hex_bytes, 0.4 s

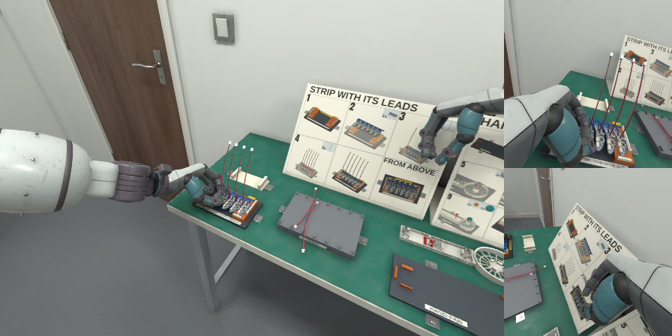R 438 329 481, -22 95 -21, -22 17 96, 15, tips 21 40 153, 30 75 154, 6 75 154. L -88 498 504, 71 70 -11, -15 1 -99, 0, tips 26 -49 132, 28 -66 134, 9 -55 86. Base. Camera 527, 0 61 79, 100 0 0

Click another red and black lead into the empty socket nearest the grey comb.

800800800800800800E1780080080080080080080080080080080280D800800800FFF8008008008008008008007FF7C9800800800
